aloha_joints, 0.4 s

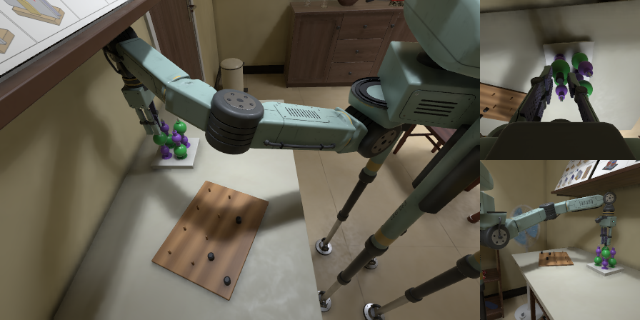R joints -40 108 87 68 74 99 140, 831 47 157, 0 0 -100, 17 -98 0, 27. Torso joints 600. Base. Camera 392 511 583, 22 -65 -72, -96 -28 -4
[-0.705, 1.892, 1.517, 1.194, 1.284, 1.736, 2.445, 0.22, 0.600, 0.000, 0.000, 0.000]

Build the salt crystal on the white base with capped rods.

[-0.795, 1.934, 1.463, 1.281, 1.242, 1.771, 2.427, 0.22, 0.600, 0.000, 0.000, 0.000]
